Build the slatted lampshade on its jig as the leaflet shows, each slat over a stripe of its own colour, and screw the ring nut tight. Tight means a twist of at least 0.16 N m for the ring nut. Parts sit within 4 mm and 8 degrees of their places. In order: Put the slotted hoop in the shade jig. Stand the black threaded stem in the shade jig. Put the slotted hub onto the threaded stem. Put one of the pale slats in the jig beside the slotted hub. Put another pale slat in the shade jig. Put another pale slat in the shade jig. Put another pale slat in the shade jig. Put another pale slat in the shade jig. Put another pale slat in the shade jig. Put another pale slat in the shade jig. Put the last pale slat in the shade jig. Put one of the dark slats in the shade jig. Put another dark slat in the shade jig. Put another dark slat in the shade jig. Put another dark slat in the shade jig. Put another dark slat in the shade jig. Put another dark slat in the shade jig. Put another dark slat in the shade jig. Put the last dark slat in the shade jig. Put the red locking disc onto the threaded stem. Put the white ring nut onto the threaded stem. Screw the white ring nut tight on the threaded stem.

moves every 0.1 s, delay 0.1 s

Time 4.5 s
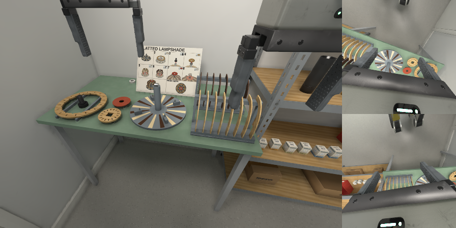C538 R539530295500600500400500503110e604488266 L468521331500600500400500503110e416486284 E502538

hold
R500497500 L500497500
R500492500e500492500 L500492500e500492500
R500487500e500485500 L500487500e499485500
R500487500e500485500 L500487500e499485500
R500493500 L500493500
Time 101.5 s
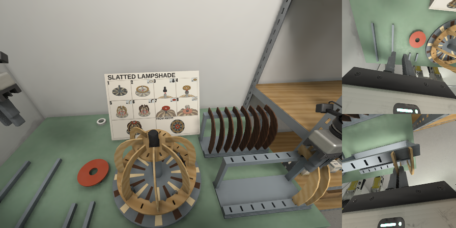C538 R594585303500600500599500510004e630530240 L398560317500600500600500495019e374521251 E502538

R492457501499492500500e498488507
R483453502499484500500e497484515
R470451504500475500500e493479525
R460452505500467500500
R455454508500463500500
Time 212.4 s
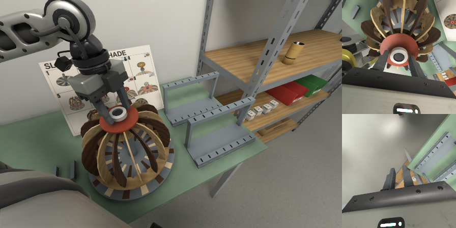C545 R595558291500600500405500531020e622510224 L464568317507600496540501592055e392528302 E526546

L499500501503492506483
hold
L500500500
hold
L500501500500508500500
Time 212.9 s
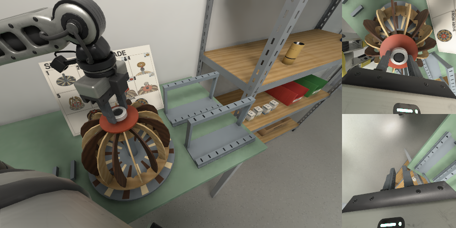C545 R595558291500600500405500531020e622510224 L464568317501600500530500595045e394528304 E526546

L500501500500528500491
L500502500500546500500
L500502500500553500500
L500502500501553500500
L500502500501553500500
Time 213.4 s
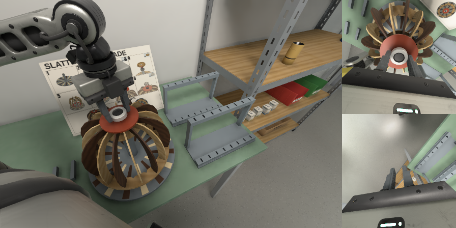C545 R595558291500600500405500531020e622510224 L464568317501600500582500557045e394529305 E526546

L500502500500554500500
L501502500500554500500
L501502500500554499500e499499499
L501502500500554499500
L501502500500554499500
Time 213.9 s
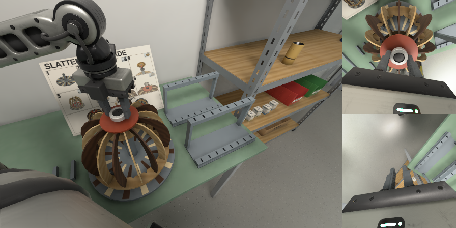C545 R595558291500600500405500531020e622510224 L464569317500600500593500463045e394529305 E526546

L501502500500553499500
L501502500500553499500
L501502500500554499500
L501502500500554499500
Re499500500 L501502500500554499500e499498499
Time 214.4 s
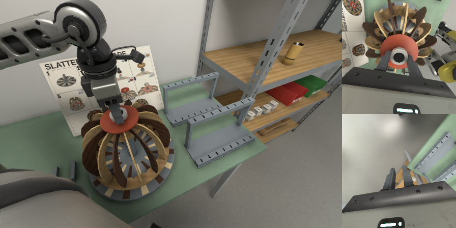C545 R595559291500600500405500531020e622510224 L464569317500600500521500402045e394530305 E526546

L501502499500554499500
L501502499500553499500
L501502499500553500500
L501502499500554500500
L501502499499554499500
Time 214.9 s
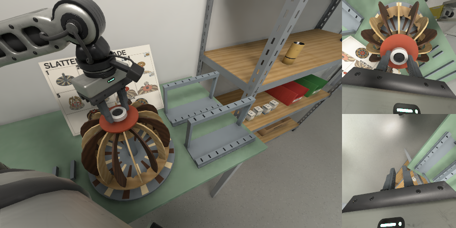C545 R595558291500600500405500531020e622509224 L464568317500600500430500428045e394529305 E526546

L501502499499554499500
L501502499500554500500
L501502499500554500500e500499501
L501502499499554500500
L500502499499553499500
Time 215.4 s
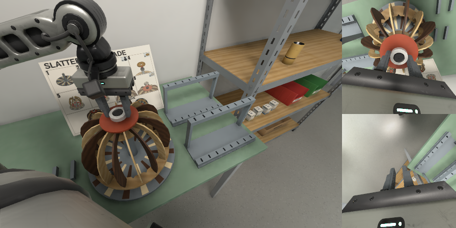C545 R595558291500600500405500531020e622509224 L464569317500600500402500519045e395530305 E526546

L500502499500553499500
L500502499500554500500
L500502499500546500510
L500502499499525500500
L500501500500508500500
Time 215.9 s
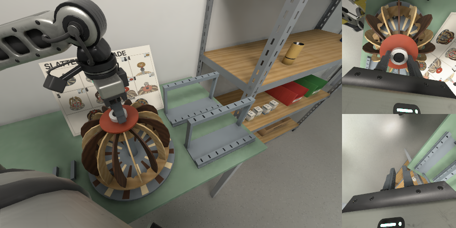C545 R595558291500600500405500531020e622510224 L464569317500600500452500588055e394530305 E526546

L500500500500501500500
L500500500500492500500
L500500500500472500500
L500500500500455500500e499497500
L500500500500448500500
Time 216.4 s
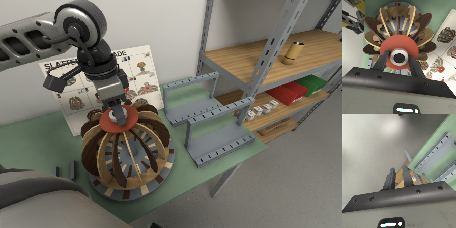C545 R595558291500600500405500531020e622509224 L464569317500600500433500574055e395530305 E526546

L500500500500447500500
L500500500500447500500
L500500500500447500500
L501500500500447500500
L501500500500447500500
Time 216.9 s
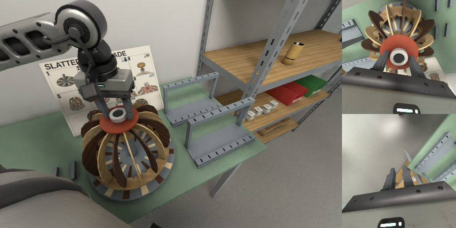C545 R595559291500600500405500531020e622510224 L464570317500600500401500486055e395530305 E526546

L500500500500447500500
Re499500500 L500500500500448499500e498496498
L500500500500448499500
L500499500500447500500
L500500500499447500500
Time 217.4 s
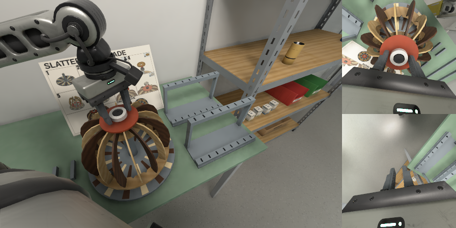C545 R595558291500600500405500531020e622509224 L464569317501600500455500410055e394529305 E526546

L500501500499447500500
L500500500500447500500
L500500500500448500500
L500500500500448500500
L500500500500447500500
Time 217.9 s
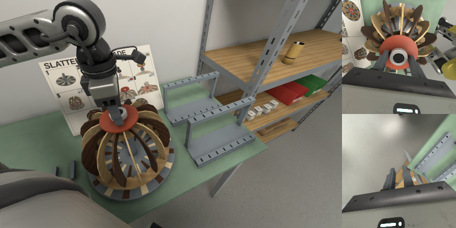C545 R595558291500600500405500531020e622509224 L464569317501600500549499413055e394529304 E526546

L500500500500447500500
L500500500499447500500e500497500
Re501504501 L500500500499447500500
L500500500500447501500
L500500500500448501500e501499500
